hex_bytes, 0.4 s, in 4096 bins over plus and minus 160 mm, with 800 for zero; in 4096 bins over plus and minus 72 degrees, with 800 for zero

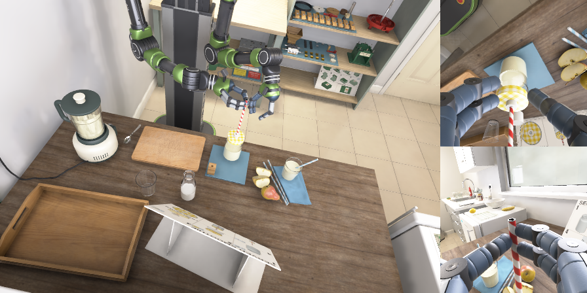R 175 675 758, 69 1 -73, -73 2 -68, 3, tips 0 -10 145, 12 10 147, -12 10 146. L 260 791 831, -26 94 -23, 66 0 -75, 30, tips 0 24 145, 12 -23 146, -12 -23 147. Base. Camera 1010, 10 78 62, 99 -12 0

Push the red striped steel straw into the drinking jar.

82F7EB7A68048237F8FFF8008008008008008008008008008017FC7FD800800800C30800800800800800800800800800800800800
